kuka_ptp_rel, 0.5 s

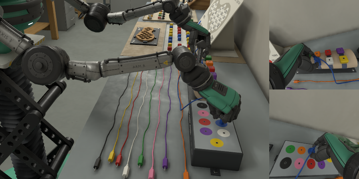R joints 53 10 -20 52 15 -57 35, 719 -185 85, 12 25 -96, 95 -31 4, 10, tips 15 29 124, 15 64 125, 6 43 71, -10 41 61, -21 40 56. L joints 47 13 -23 73 15 -71 42, 676 157 129, 11 -26 -96, -95 -32 -2, 9, tips 16 -30 124, 15 -65 126, 6 -43 70, -10 -41 61, -22 -39 56. Torso joints 309. Base. Camera 555 -814 508, -12 86 -49, 99 14 1

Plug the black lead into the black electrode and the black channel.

R: PTP_REL {A1 1.87, A2 2.20, A3 -0.92, A4 8.82, A5 -1.24, A6 -11.02, A7 -1.19}
R: GRIP(10.6)
R: SET_thumb({thumb_x 0.0, thumb_y 0.0, thumb_z 0.1})
R: SET_index({index_x 0.3, index_y 1.4, index_z 0.1})
R: SET_middle({middle_x 0.2, middle_y -0.2, middle_z 1.5})
R: SET_ring({ring_x 0.1, ring_y 1.3, ring_z 1.9})
R: SET_little({little_x -0.5, little_y -0.8, little_z 1.3})
L: PTP_REL {A1 4.27, A2 1.68, A3 -0.39, A4 5.21, A5 0.41, A6 -9.89, A7 -2.95}
L: GRIP(10.9)
L: SET_index({index_x 0.0, index_y -0.9, index_z -0.2})
L: SET_middle({middle_x 0.2, middle_y 0.2, middle_z 1.5})
L: SET_ring({ring_x 0.1, ring_y 1.7, ring_z 4.2})
L: SET_little({little_x 0.4, little_y 0.1, little_z 2.8})
